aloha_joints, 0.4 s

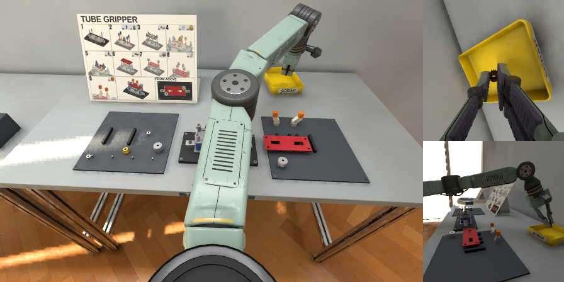R joints 1 101 87 40 97 70 69, 988 -298 932, 50 -19 -85, -78 32 -53, 11. Torso joints 591. Base. Camera 235 1 1320, 68 1 -73, 1 -100 0
[0.023, 1.754, 1.523, 0.693, 1.694, 1.221, 1.210, 0.09, 0.591, 0.000, 0.000, 0.000]

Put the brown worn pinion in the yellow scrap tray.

[-0.012, 1.710, 1.546, 0.766, 1.718, 1.177, 1.164, 0.00, 0.591, 0.000, 0.000, 0.000]
